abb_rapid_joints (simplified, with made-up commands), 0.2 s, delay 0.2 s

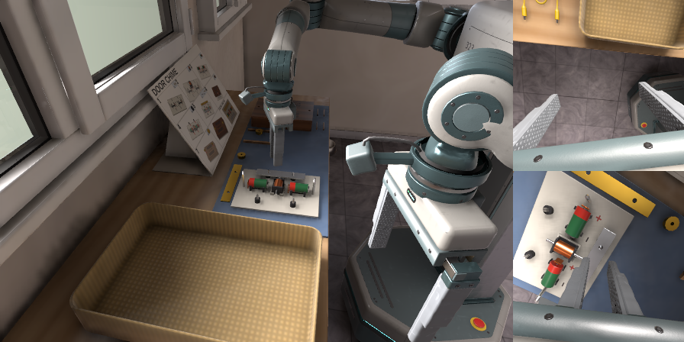R joints 97 17 -103 93 -83 79 68, 605 -18 833, -1 0 -100, 12 -99 0, 29. L joints 105 74 -88 108 99 -104 35, 503 486 975, 0 0 -100, 0 -100 0, 128. Torso joints 593. Base. Camera 704 732 1351, -5 -80 -60, -100 6 0
T_ROB_R: MoveAbsJ [97.4,16.5,-102.8,93.4,-83.4,79.1,68.3], v10, fine, tool0;
T_ROB_R: g_MoveTo 29.5;
T_ROB_L: MoveAbsJ [104.9,74.1,-87.9,107.6,98.9,-104.3,34.8], v10, fine, tool0;
T_ROB_L: g_MoveTo 128.0;
Set_torso [593.0];
Set_base [0.0,0.0,0.0];

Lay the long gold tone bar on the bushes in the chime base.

T_ROB_R: MoveAbsJ [95.6,17.1,-102.4,88.1,-84.4,79.4,42.5], v150, fine, tool0;
Set_base [-0.1,0.0,0.0];
